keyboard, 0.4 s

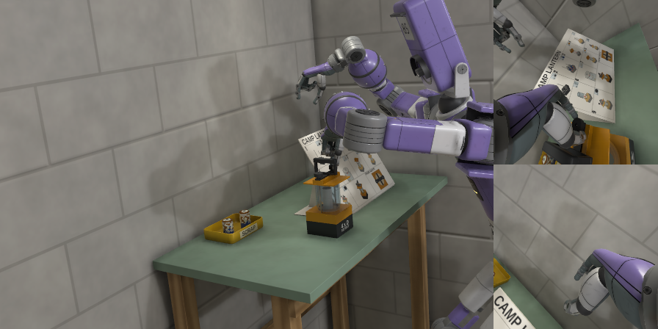R 181 262 1987, -32 94 12, -88 -34 33, 28, tips 16 17 124, 15 77 126, 6 44 74, -10 40 66. L 221 445 1742, -18 98 -1, 5 0 -100, 16, tips 16 -25 124, 15 -68 125, 7 -44 69, -10 -41 61. Base. Camera 643, -2 23 97, 99 11 0

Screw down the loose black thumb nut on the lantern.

R> x1 L> a3 w1 q33 z3 thumb -1 2 0 index 0 -2 0 middle 0 0 2 ring 0 0 4
